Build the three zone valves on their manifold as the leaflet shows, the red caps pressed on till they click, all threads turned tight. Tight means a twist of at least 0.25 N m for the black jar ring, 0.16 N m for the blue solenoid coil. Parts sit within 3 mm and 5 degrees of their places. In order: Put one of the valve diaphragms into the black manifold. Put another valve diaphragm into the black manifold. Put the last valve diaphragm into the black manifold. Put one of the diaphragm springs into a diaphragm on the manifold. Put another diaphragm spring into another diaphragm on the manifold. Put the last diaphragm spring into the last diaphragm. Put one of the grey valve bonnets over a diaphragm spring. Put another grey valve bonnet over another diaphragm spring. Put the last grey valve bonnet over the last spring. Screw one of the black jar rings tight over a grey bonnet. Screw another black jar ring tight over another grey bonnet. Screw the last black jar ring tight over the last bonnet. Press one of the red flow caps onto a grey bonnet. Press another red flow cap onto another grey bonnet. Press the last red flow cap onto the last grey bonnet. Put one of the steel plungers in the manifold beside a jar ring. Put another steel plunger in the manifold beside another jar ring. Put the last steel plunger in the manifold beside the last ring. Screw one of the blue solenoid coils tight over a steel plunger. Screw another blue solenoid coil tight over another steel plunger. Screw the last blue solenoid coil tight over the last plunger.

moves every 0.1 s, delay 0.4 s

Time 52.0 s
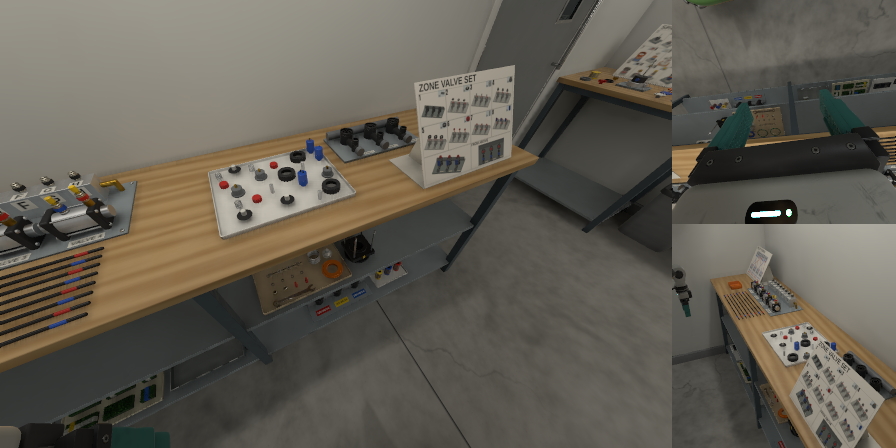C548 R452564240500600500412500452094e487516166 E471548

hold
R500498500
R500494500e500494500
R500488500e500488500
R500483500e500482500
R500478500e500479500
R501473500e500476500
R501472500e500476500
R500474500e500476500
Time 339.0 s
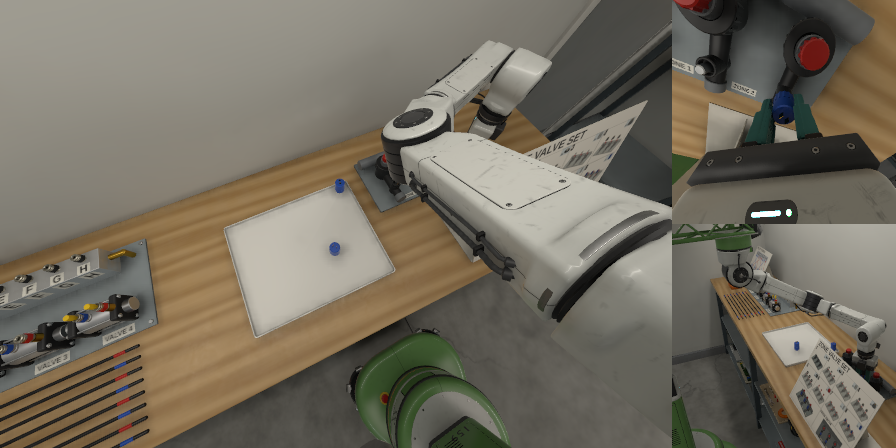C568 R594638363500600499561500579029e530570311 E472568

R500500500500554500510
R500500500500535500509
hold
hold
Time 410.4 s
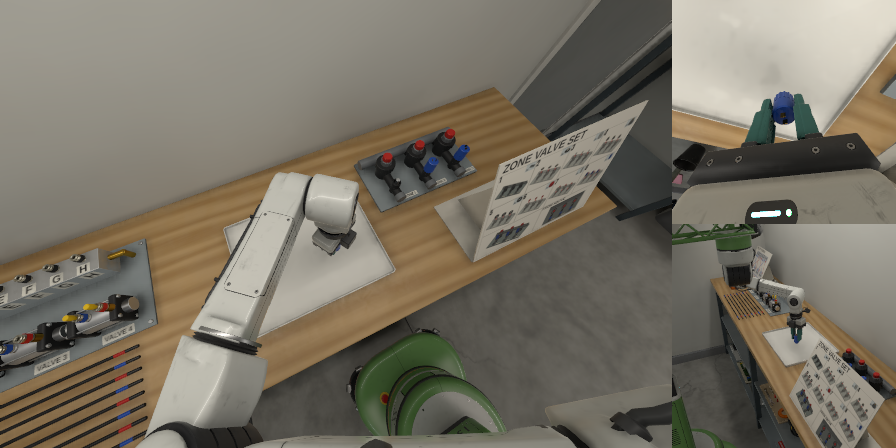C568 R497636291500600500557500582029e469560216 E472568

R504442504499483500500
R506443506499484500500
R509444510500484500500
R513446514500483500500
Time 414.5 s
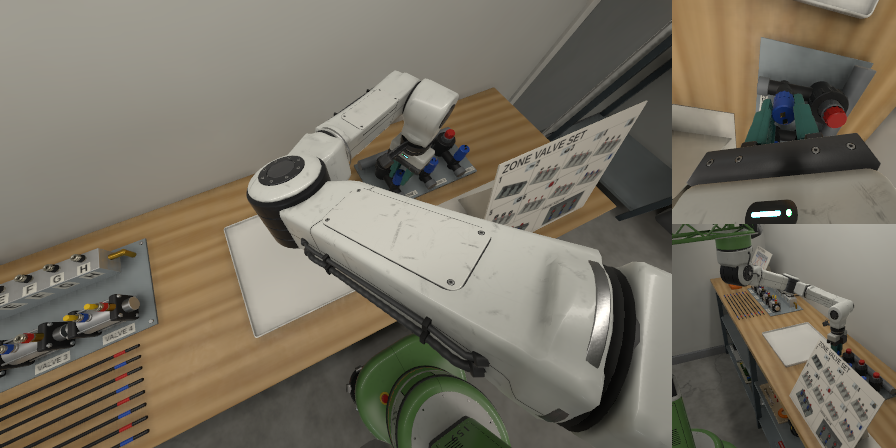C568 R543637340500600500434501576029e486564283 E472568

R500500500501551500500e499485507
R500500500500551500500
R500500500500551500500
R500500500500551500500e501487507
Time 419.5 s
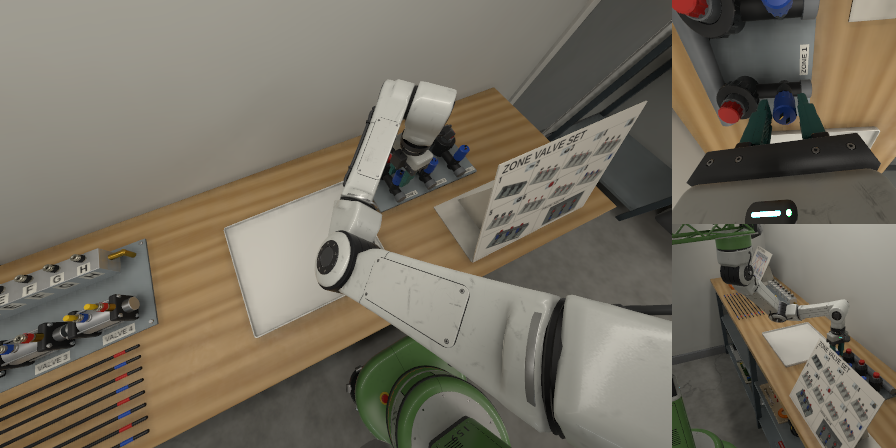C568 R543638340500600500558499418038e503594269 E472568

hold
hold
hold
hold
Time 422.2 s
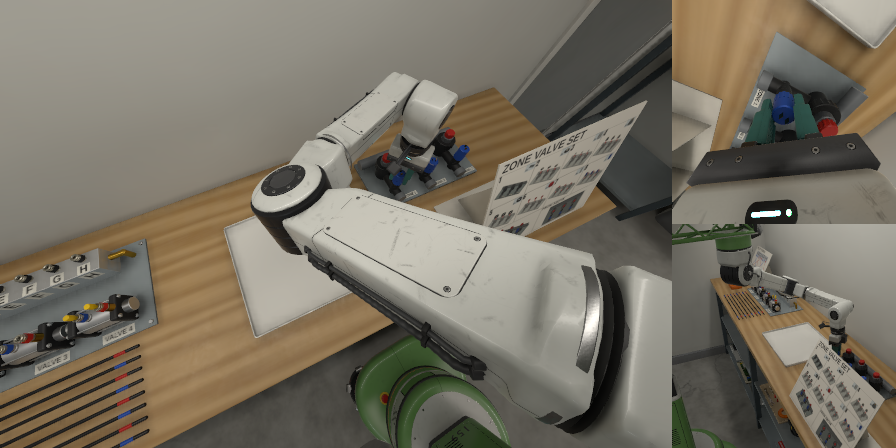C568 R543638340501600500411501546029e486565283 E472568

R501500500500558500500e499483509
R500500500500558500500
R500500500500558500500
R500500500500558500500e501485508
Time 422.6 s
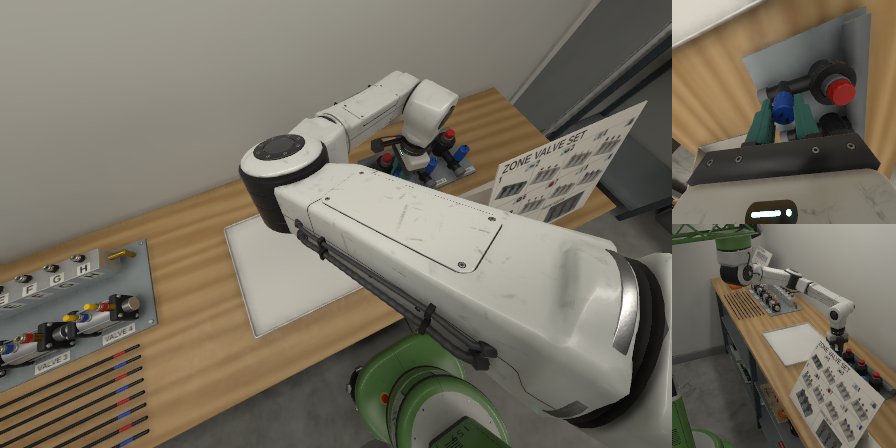C568 R543638340500600500484500599029e485557286 E472568

R500500500500557500500
R500500500500557500500
R500500500500558500500e501487506
R500500500500558500500
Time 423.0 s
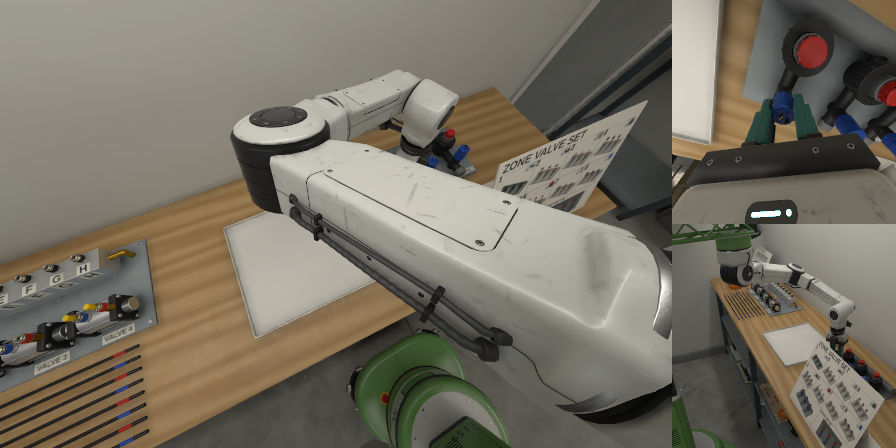C568 R543638340500600500563500578029e485551290 E472568

R500500500500554500510
R500500500500534500509
R500500500500514500500
hold
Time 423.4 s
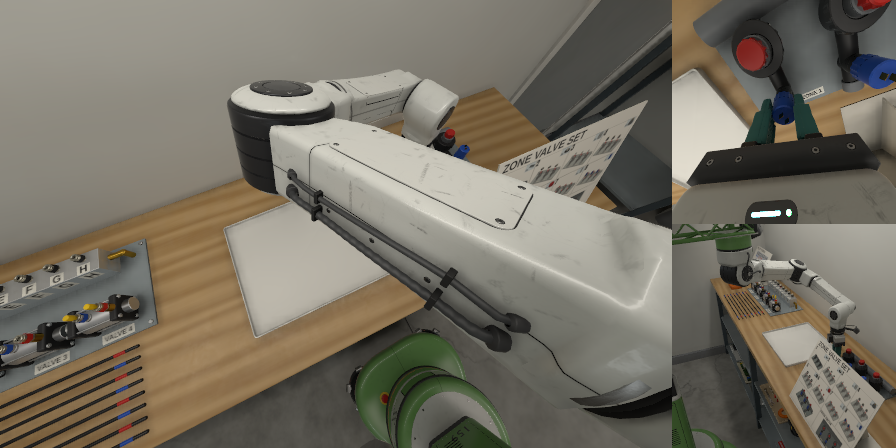C568 R543638340500600500600500506029e485545293 E472568

hold
hold
hold
hold
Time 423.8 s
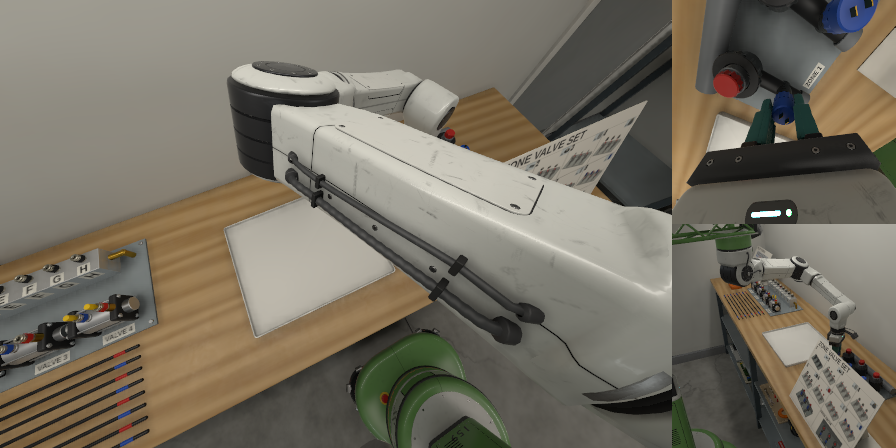C568 R543638340500600500590500457029e486543294 E472568

R500499500500476500500e499500499
R500499500500453500500
R500500500500443500500
R500500500500443500500
R500500499500443500500e499512494
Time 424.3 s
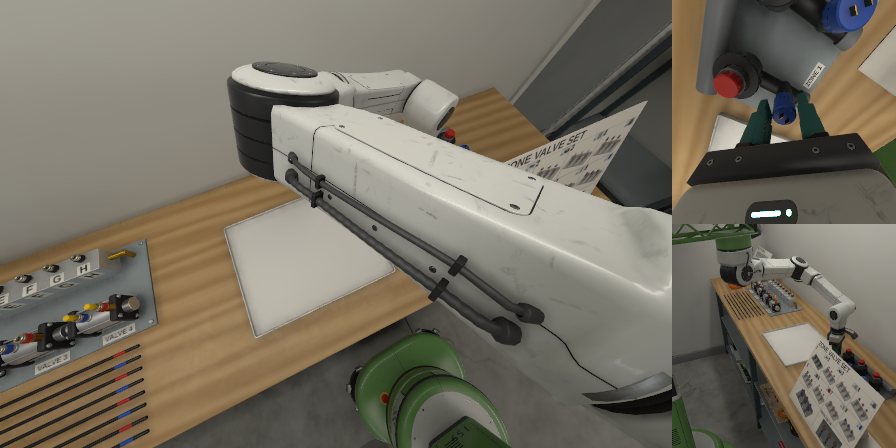C568 R543638340500600500591500459038e486543294 E472568

R500499500501442500500
R501500500500442500500e500511495
R500500500500442500500
R500500499500443500500
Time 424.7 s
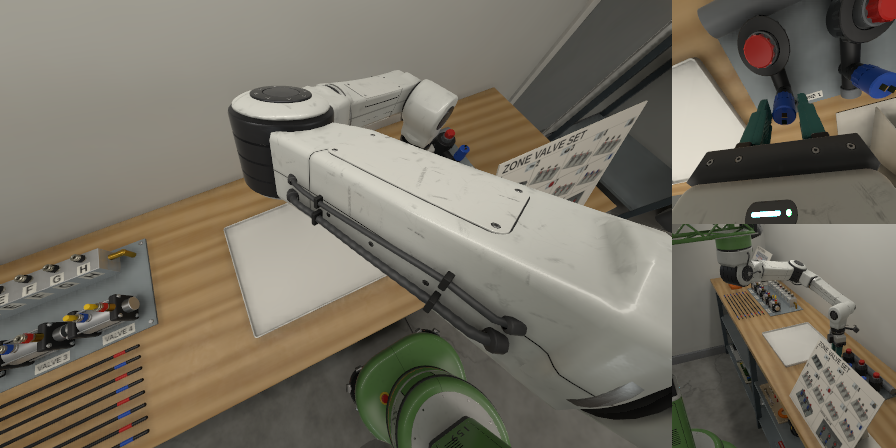C568 R543638340500600500593500537038e485547292 E472568

R500499500500443501500e501515493
R501500500500442500500
R500500500500442500500e502515493
R500500499500442500500
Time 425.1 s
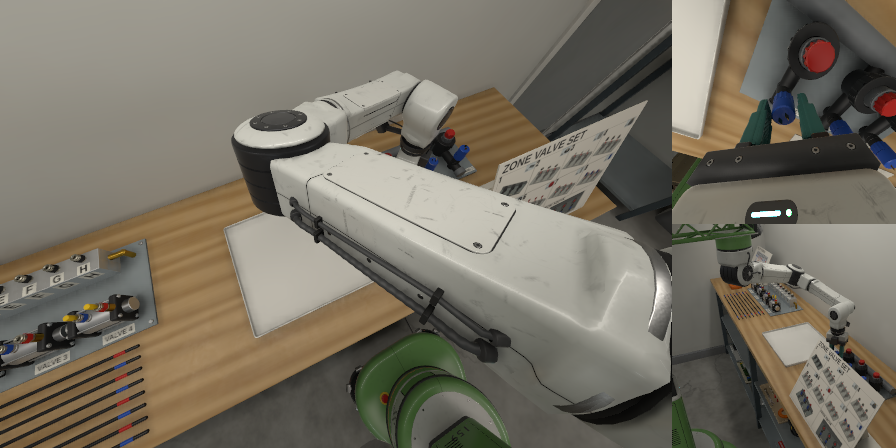C568 R543638340501600500535500594038e484552289 E472568

R501499500500443500500
R501500500500443500500e504517492
R500500500500442500500
R500500500500442500500
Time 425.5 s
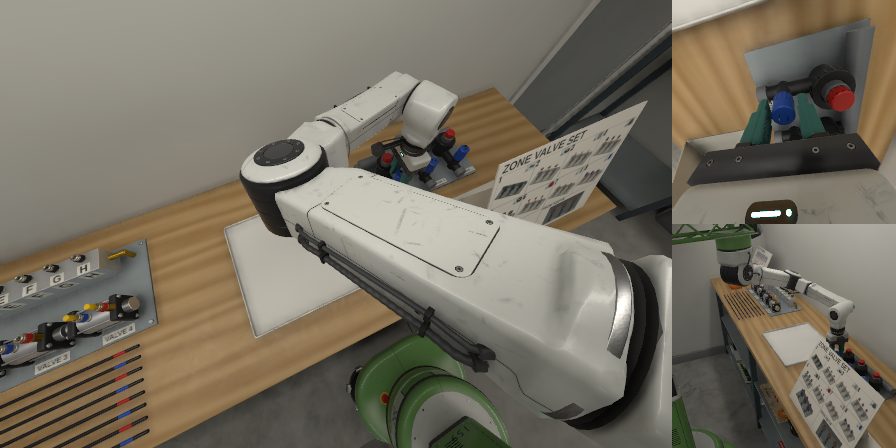C568 R543638340500600500454500589038e485559285 E472568

R500500500500443500500e506520491
R500500500500443500500
R500499500500442500500
R500499500500442500500e510520490
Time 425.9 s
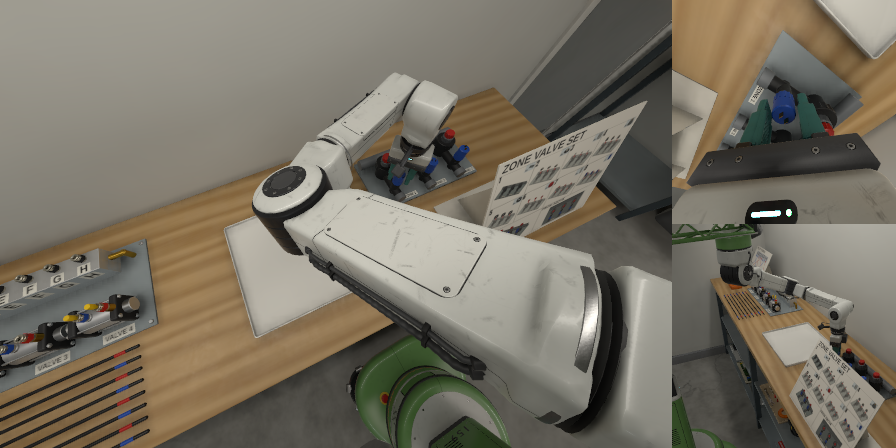C568 R543638340500600500403500526038e486567282 E472568

R500500500500443500500
R500500500500443500500
R501500499500442500500e515522491
R500500500500442501500
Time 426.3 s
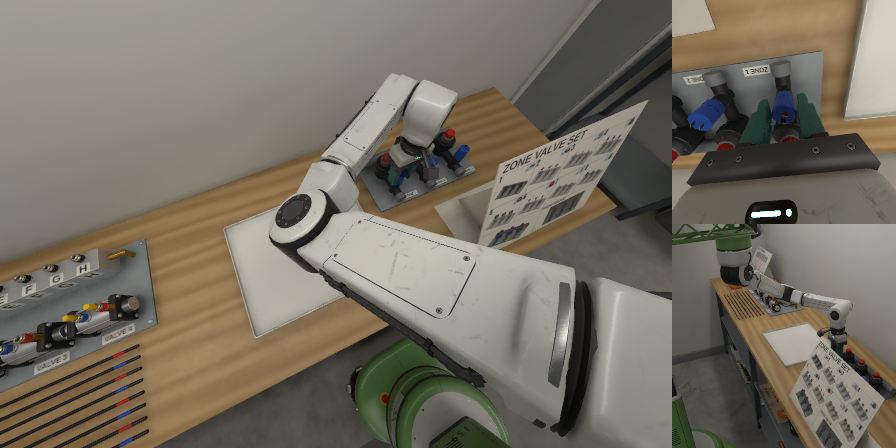C568 R543638340500600500411500455038e490575277 E472568

R500500500500443501500
R501500500500443500500e519521491
R501500500501446500500
R500500500500465500500
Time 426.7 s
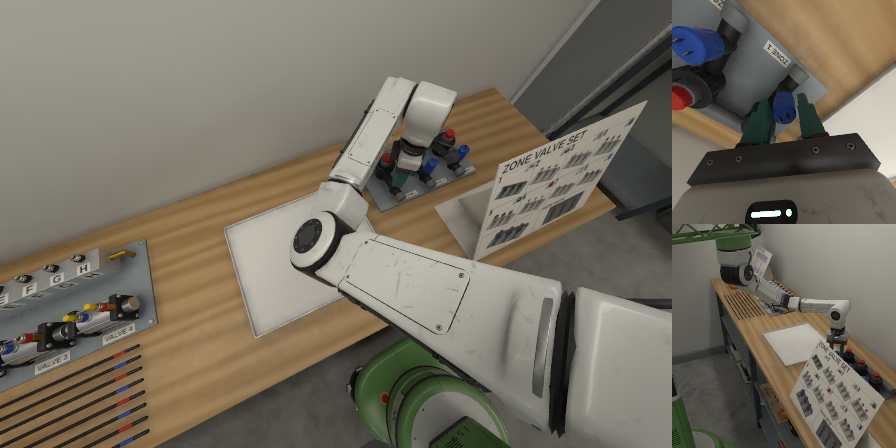C568 R543638340501600500473500404038e495585273 E472568

hold
R499499500500498501500
R500500500501500501462
hold
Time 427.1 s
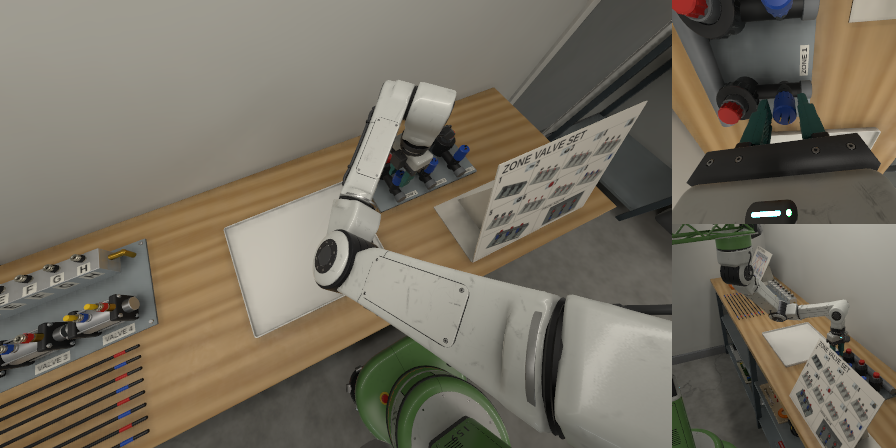C568 R544638340500600500558500418038e503593269 E472568

R500500500500501500500
R500499500
hold
hold
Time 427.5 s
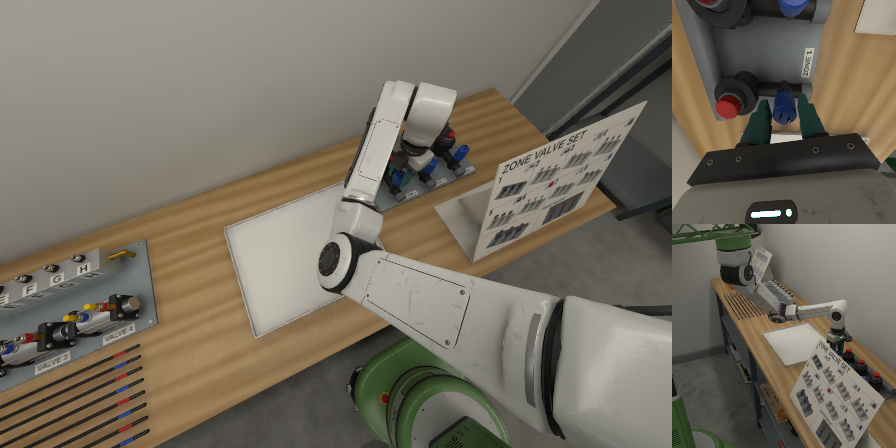C568 R543638340500600500562500421038e504595269 E472568

R500499500
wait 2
R500499500500523500500e489490505
R500499500500546500500
R500499500500557500500e479477510
R500499500500558500500
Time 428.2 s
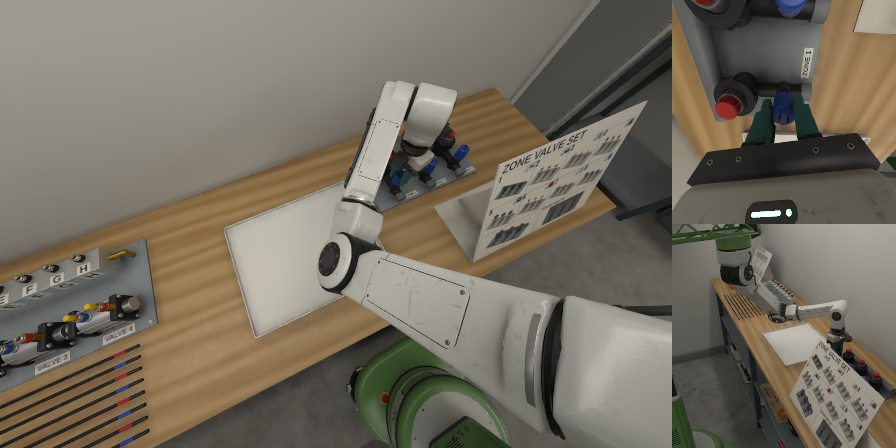C568 R543638340500600500561500421029e504595269 E472568

R500499500500558500500e482476511
R500499500500558500500
R500499500500558501500
R500499501500558501500e487476512
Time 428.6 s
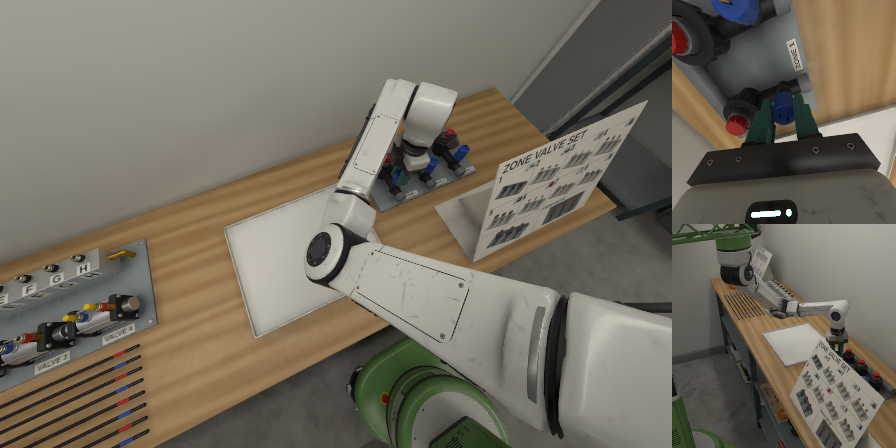C568 R543638340500600500514500401029e498589271 E472568

R500499501500557500500
R500499501500557500500e489476512
R500499501500558501500
R500499501500558501500
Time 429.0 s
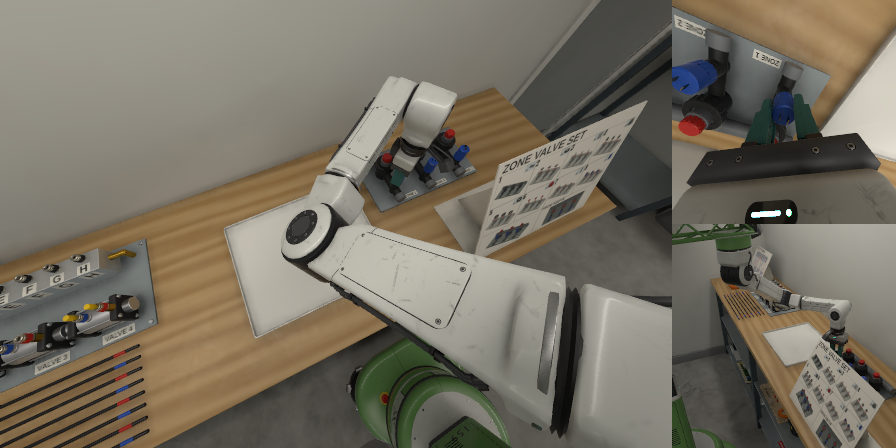C568 R543638340500600500436500423029e492580275 E472568

R500499501500558500500e494478511
R500499501500558500500
R500499501501558500500
R500499501501557500500e497481510
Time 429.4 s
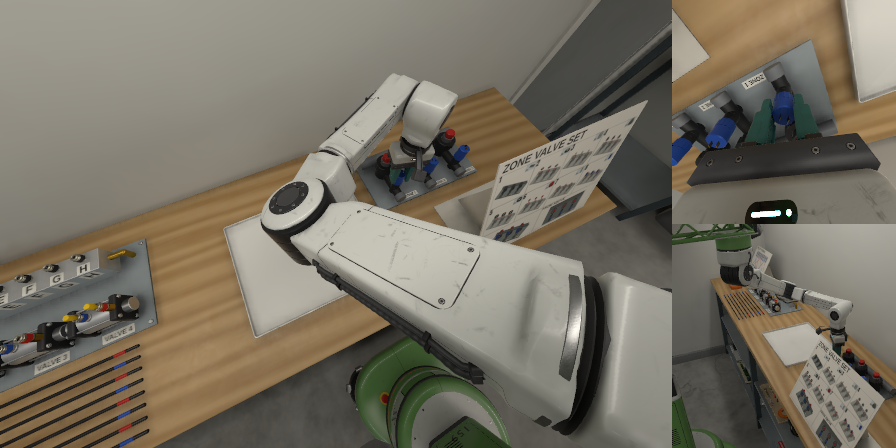C568 R543638340500600500400500496029e487570280 E472568

R500499501500557500500
R500499501500558500500
R500499500501558500500e499482509
R500499500501558500500
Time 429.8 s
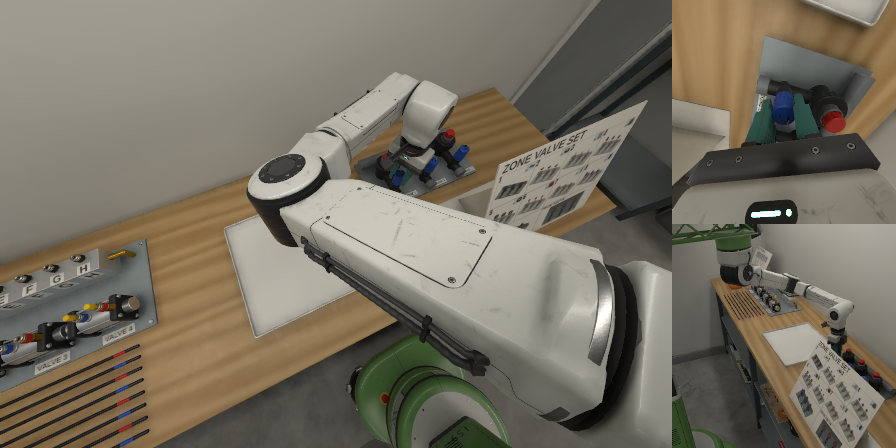C568 R543638340500600500430500571029e485562284 E472568

R500499500500558501500
R500499500500558501500
R500499500500557500500e501485508
R500499500500557500500
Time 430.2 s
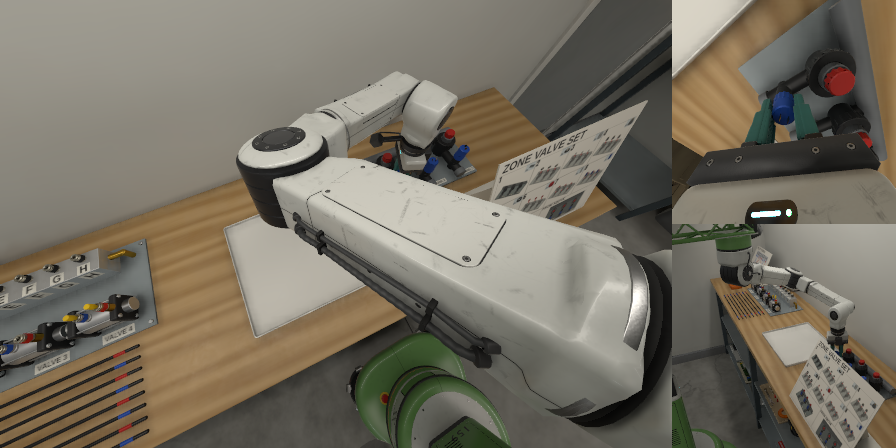C568 R543638340501600500505500600029e484555288 E472568

R500499500500558500500
R500499500500558500500e502488507
R500499500500558500500
R500499500500554500510
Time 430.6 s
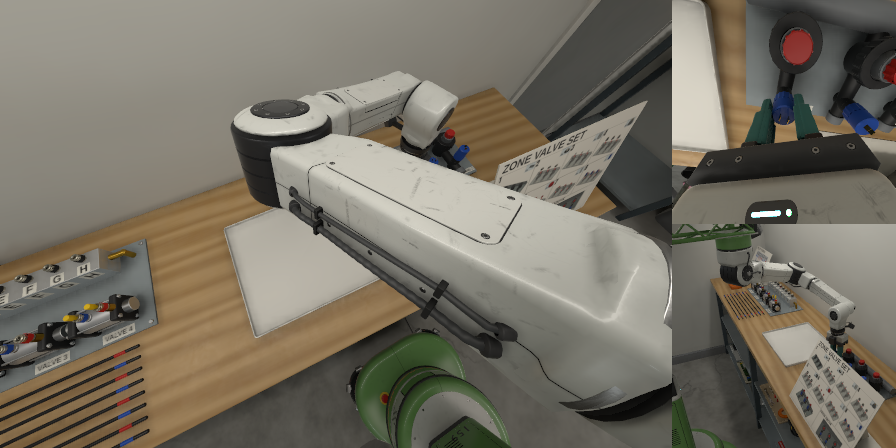C568 R543638340500600500577500563029e485549291 E472568

R500499500500534500509
R500499500500513500500
hold
hold
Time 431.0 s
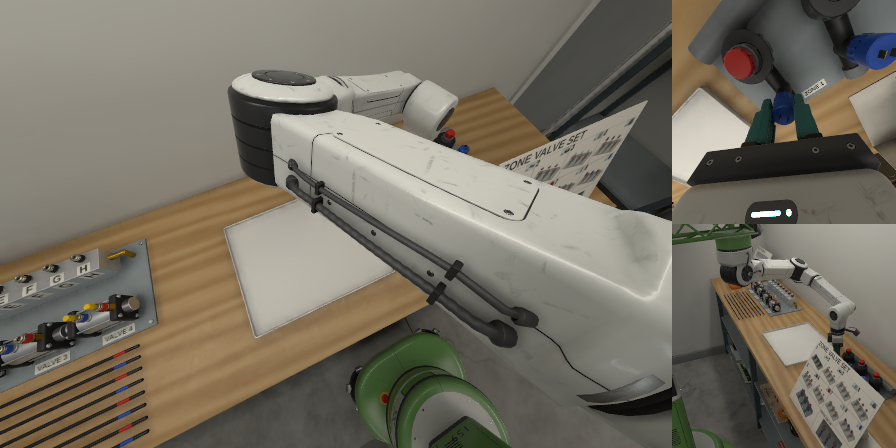C568 R543638340500600500599500485029e485544293 E472568

R500500500500500500500
hold
hold
R500500499500477500500e500500500
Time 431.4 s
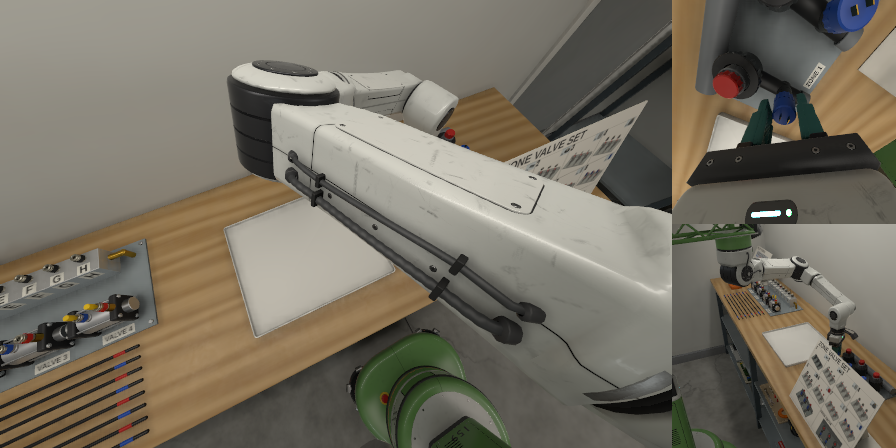C568 R543638340500600500590500456038e486543294 E472568

R500500499500454500500
R500499500500443500500
R500500500500442500500e499511495
R500500500500442500500
R500500500500443500500
R501499500500443500500
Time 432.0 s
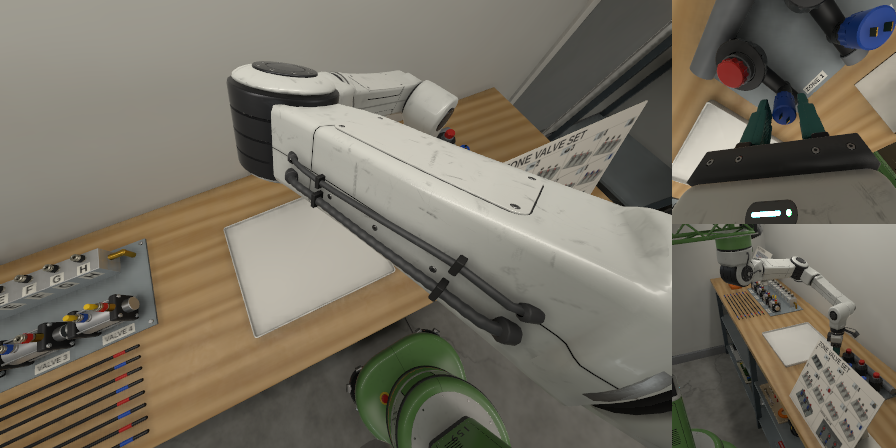C568 R543638340500600500599500486038e485544294 E472568

R501499500500442500500e500512494
R500500500500442500500
R500500500500442501500
R500500499500442501500e501515493
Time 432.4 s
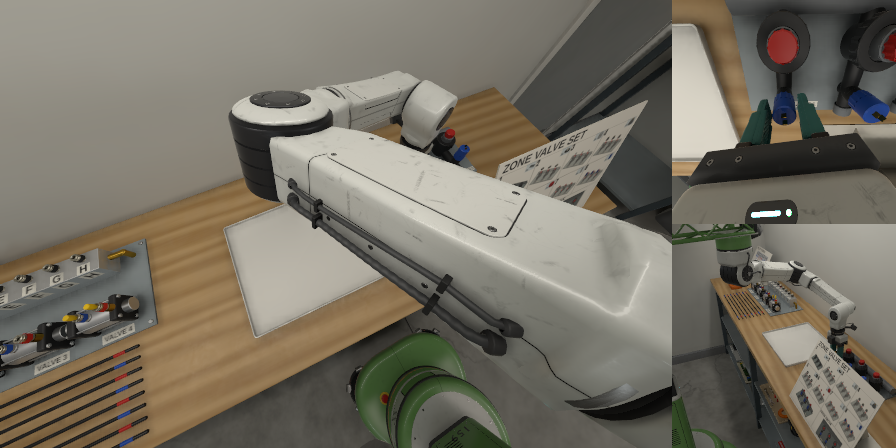C568 R543638340500600500577500564038e485549291 E472568

R500499500500443500500
R500500500500443500500e501515492
R500500500500442500500
R501499500500442500500
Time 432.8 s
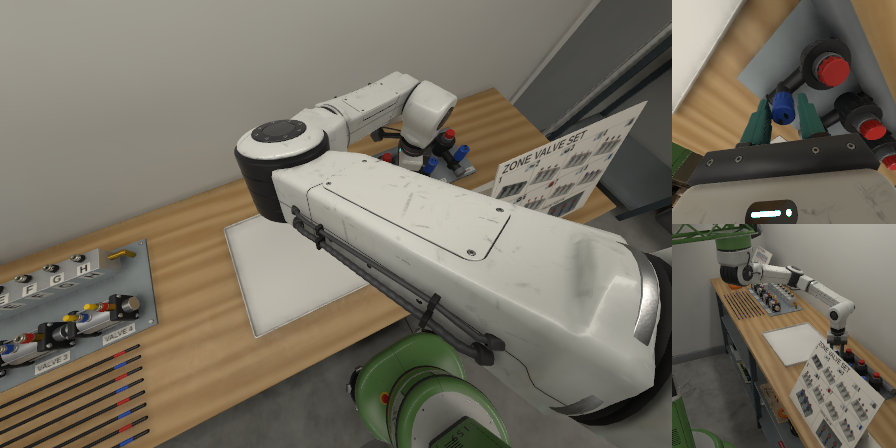C568 R543638340500600500504500600038e485555288 E472568

R500500499500443500500e504518491
R500500500500443501500
R500500500500442500500
R501500500500442500500e507520490
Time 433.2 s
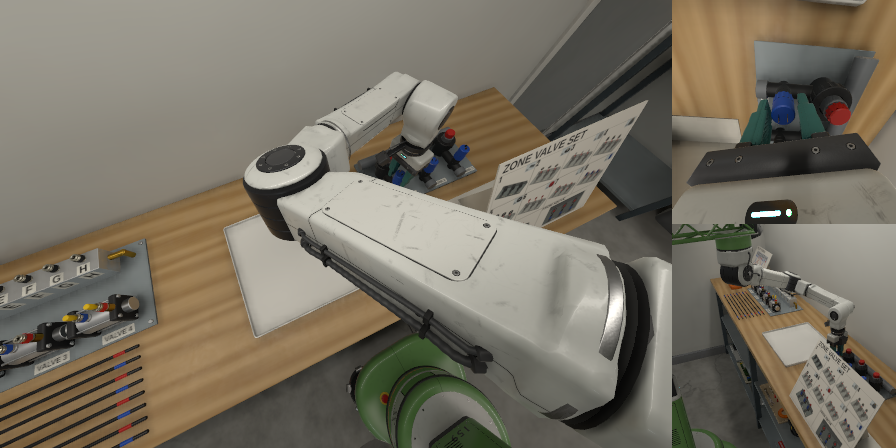C568 R543638340500600500429500570038e485562284 E472568

R500500500500442500500
R500500500500443501500
R500500499500443500500e511521489
R501499500501443500500
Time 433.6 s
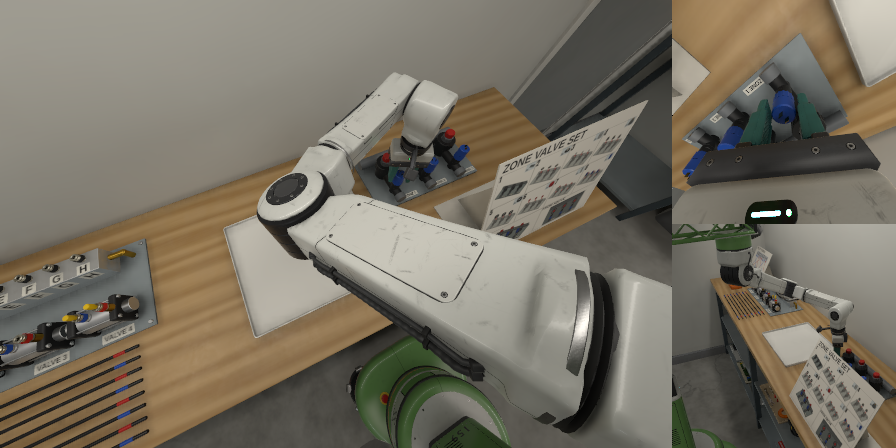C568 R543638340500600500400500495038e488570280 E472568

R500499500501442500500
R500500500500442500500e515522491
R500500500500442500500
R500500500500443501500e518520492
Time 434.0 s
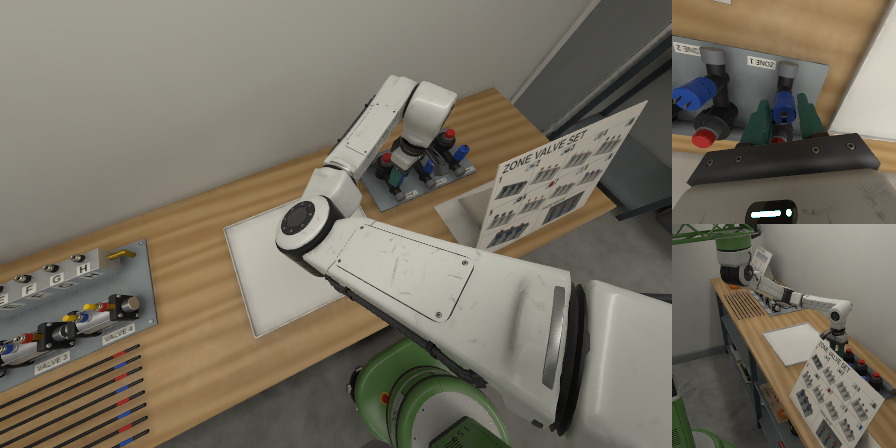C568 R543638340500600500436500423038e492579276 E472568

R500500499500447500500
R500500500500466500500
R500500500500486500500
hold
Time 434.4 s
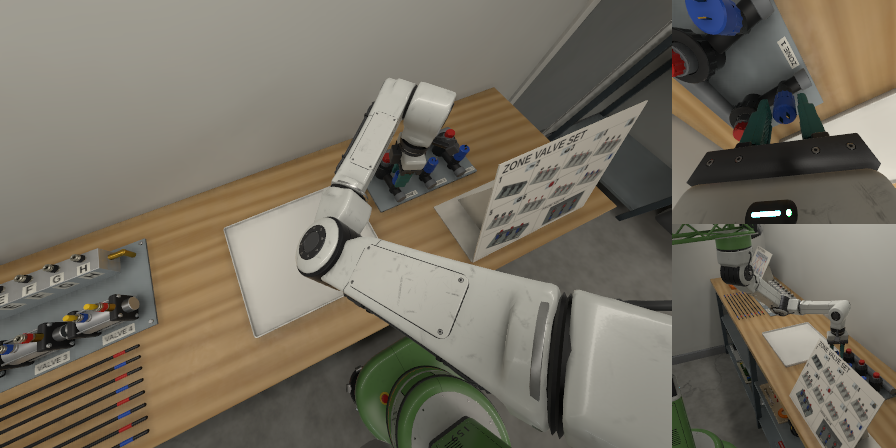C568 R543638340500600500515500401038e498588271 E472568

R501500499500500500462
hold
hold
R500499500
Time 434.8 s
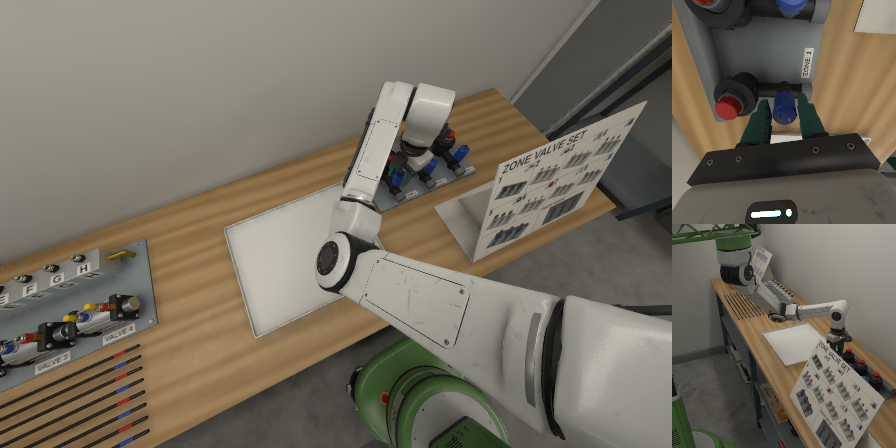C568 R543638340500600500562500421038e504594269 E472568

hold
hold
hold
hold
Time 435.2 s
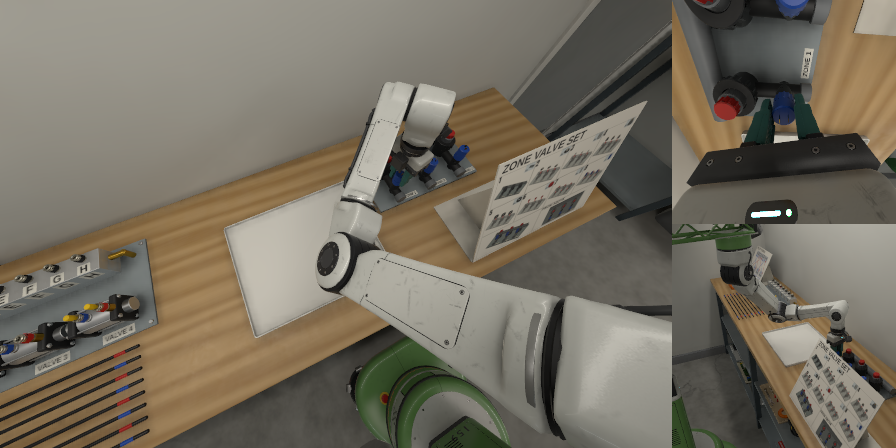C568 R543639340500600500562500421029e504595269 E472568

R500499500500524500500e489489506
R500499500500547500500
R500499500500557501500e479477511
R500499500500557501500
R500499500500558500500e482476511
R500499500500558500500
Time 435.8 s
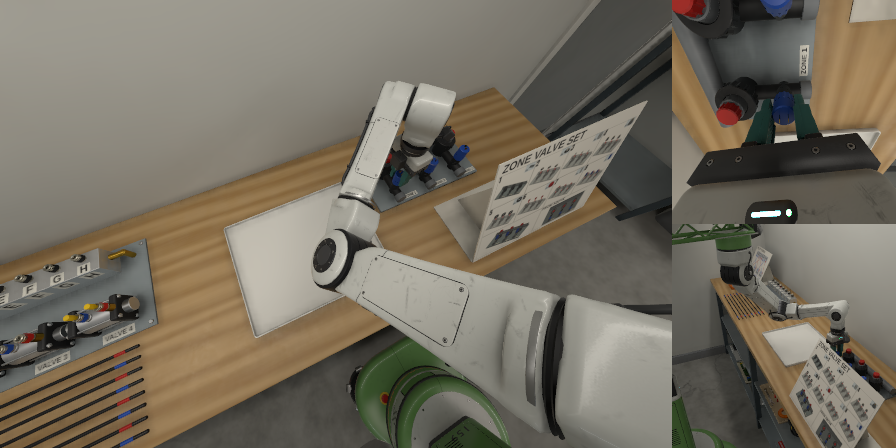C568 R544638340500600500543500410029e502593269 E472568

R500499500500558500500
R500499501500557500500e488476512
R500499501500557500500
R500499501500558501500
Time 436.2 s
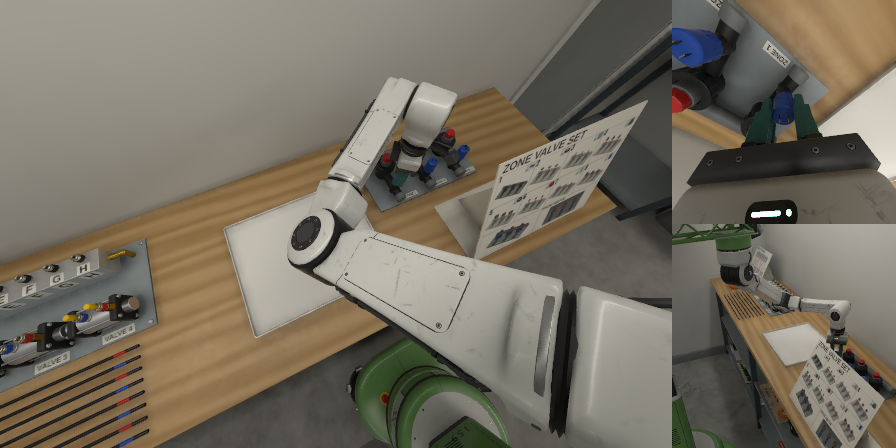C568 R543638340500600500462500407029e494584274 E472568

R500499501501558501500e491477511
R500499501501557500500
R500499501500557500500
R500499501500558500500e495479511
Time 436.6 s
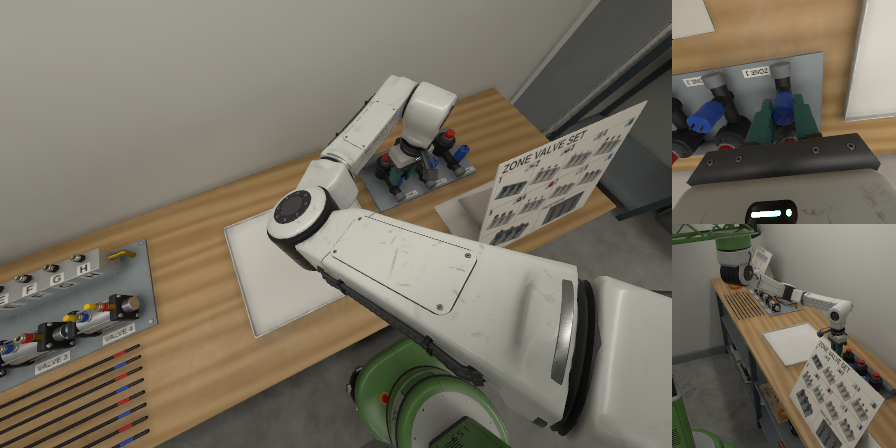C568 R543639340500600499406500465029e489574278 E472568

R500499501500558500500
R500499501500558500500
R500499501500558500500e498482509
R500499501500558500500
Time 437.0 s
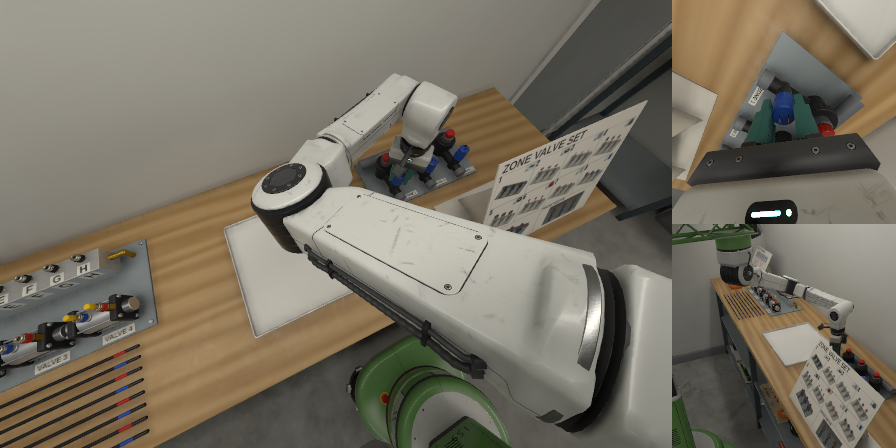C568 R543639340500600500411500546029e486566282 E472568

R501499500500558500500
R500499500500557500500e500483509
R500499500500557500500
R500499500500558500500
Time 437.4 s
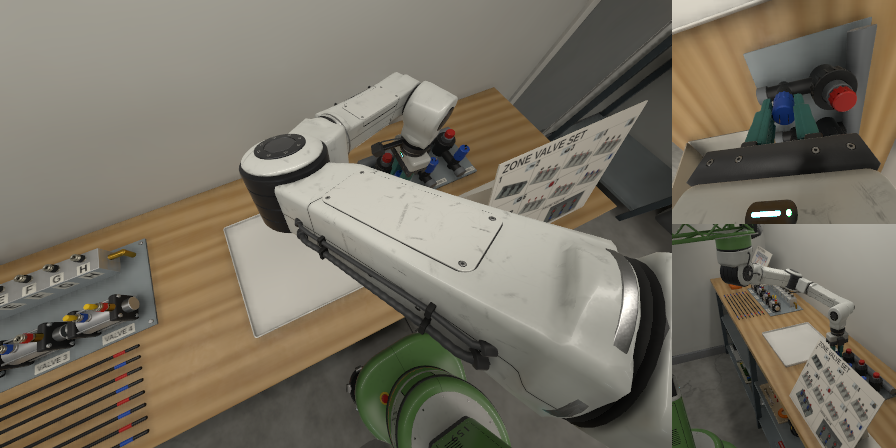C568 R543639340500600500474500597029e485558286 E472568

R500499500500558500500e501486508
R500499500500558500500
R500499500500558500500
R500499500500558500500e502487507
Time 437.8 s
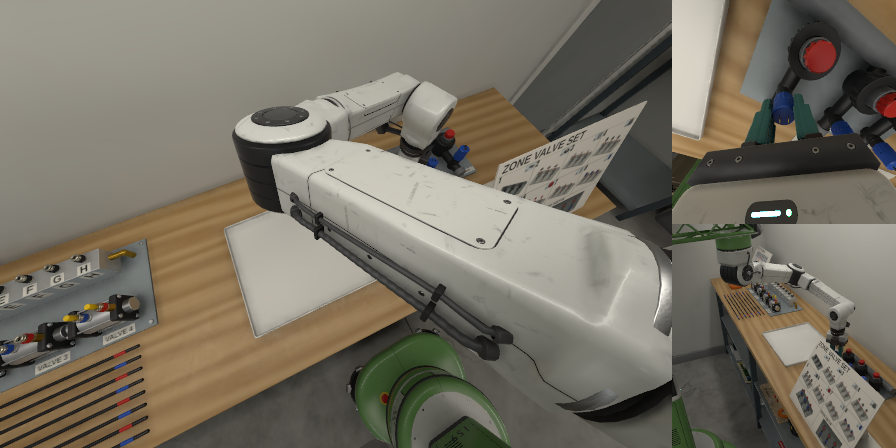C568 R543639340500600500554500584029e485552290 E472568

R500499500500557500500
R500499500500553500510
R500499500500535500509
R500499500500514500500
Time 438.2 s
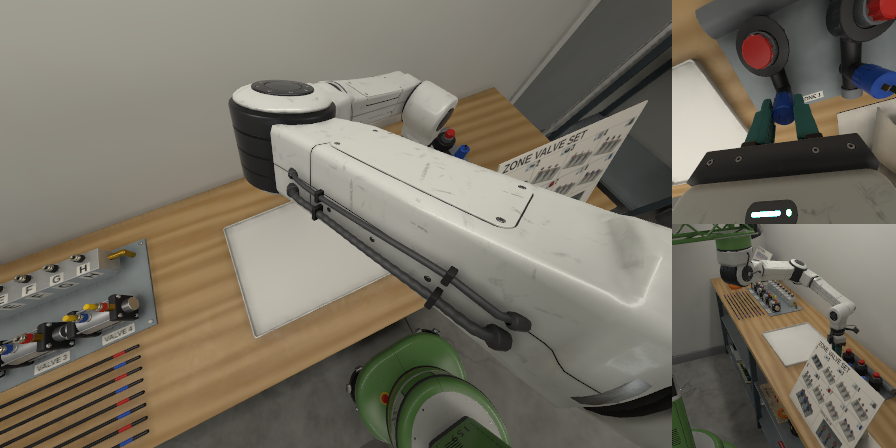C568 R543639340500600500599500516029e485546292 E472568

hold
hold
hold
hold
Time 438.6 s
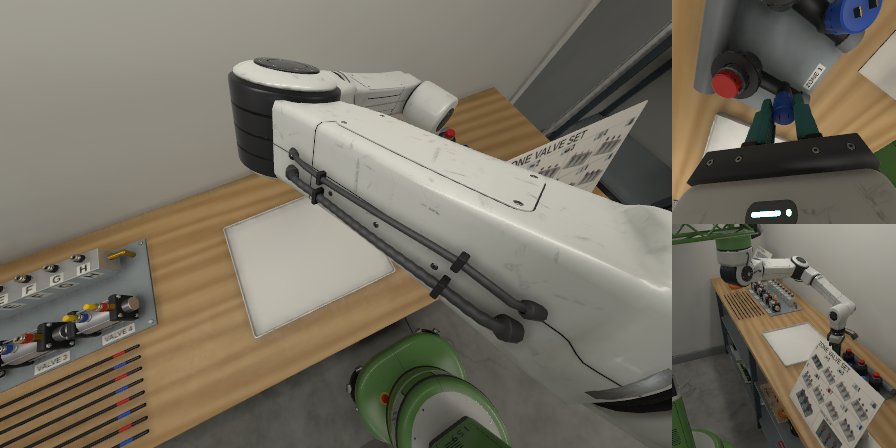C568 R543639340500600500590500456029e486543294 E472568

hold
R500500500500478500500e500500500
R500500500500456500500
R500500500500446500500
R500500499500446500500
R500499499500445500500e499509495
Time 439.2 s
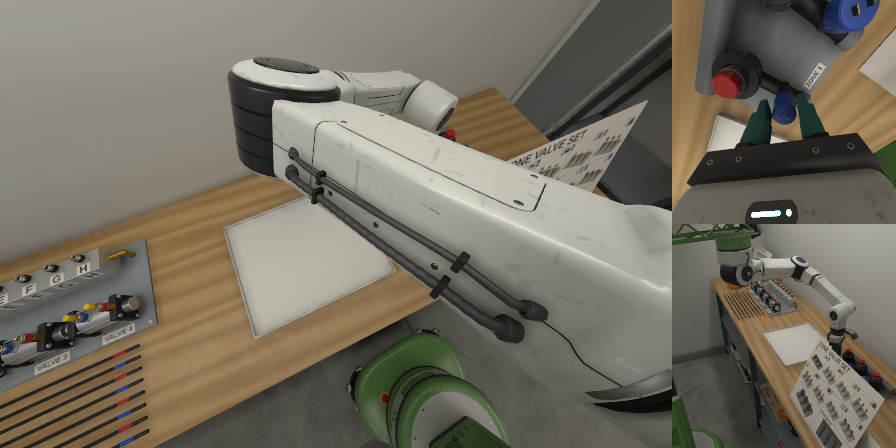C568 R543638340500600500590500456038e486543294 E472568

R500500500500445500500
R500500501500445500500
R501500500500445500500
R500499500500446501500e500511495
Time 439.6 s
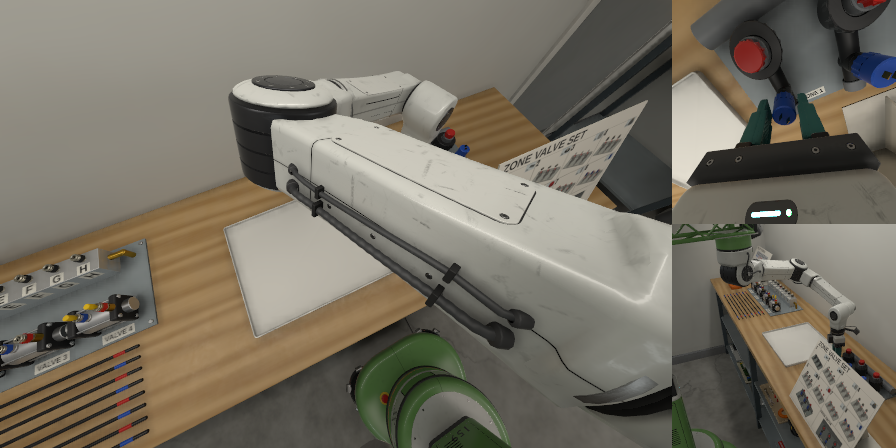C568 R543639340500600500597500524038e485546292 E472568

R500500499500446501500
R500500500500445500500e500512494
R501500499500445500500
R500499500500445500500
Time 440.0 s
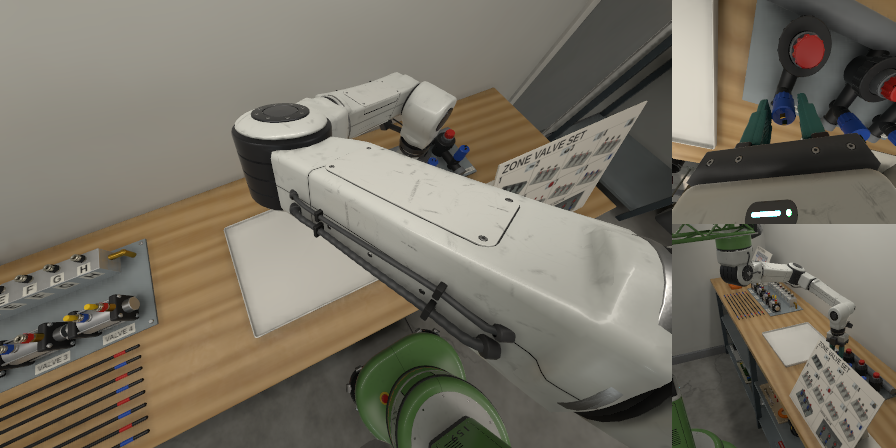C568 R543639340501600500551500586038e485552290 E472568

R500500500500445500500
R500500500500445500500e502515492
R501500500500446500500
R500499500500446501500
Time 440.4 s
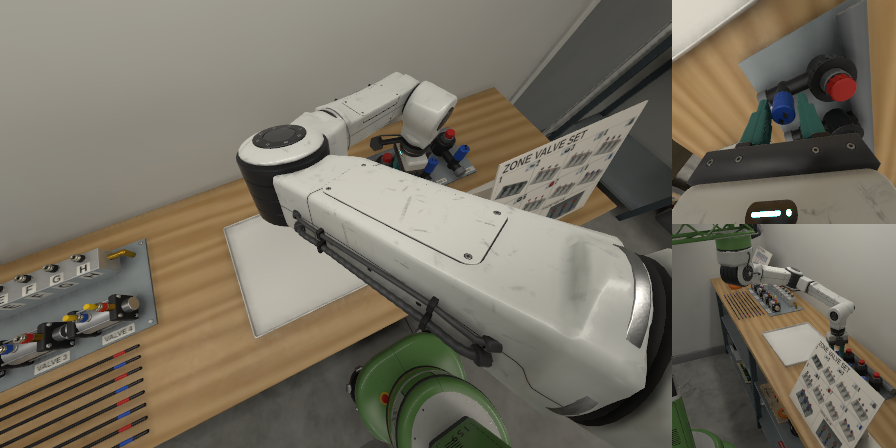C568 R543638340500600500475500597038e485557287 E472568

R500500500500445500500e505518491
R500500500500445500500
R500500499500446500500
R500499499500446500500e507519491
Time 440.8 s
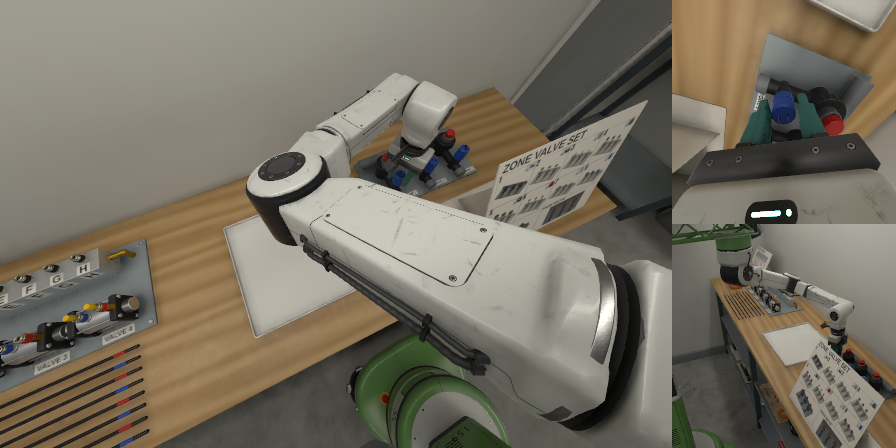C568 R543639340500600500414500550038e486564283 E472568

R500499500500445500500
R500500500500445501500
R501500500500445501500e512520491
R501500500500445500500
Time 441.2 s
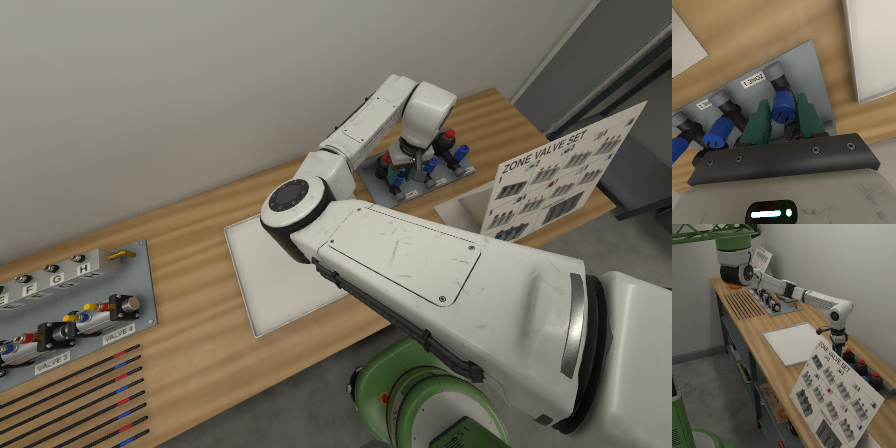C568 R543639340500600500401500484038e488572279 E472568

R500500500501446500500e513520490
R500500500501446500500
R500499500500449500500
R501500499500467500500e510511495
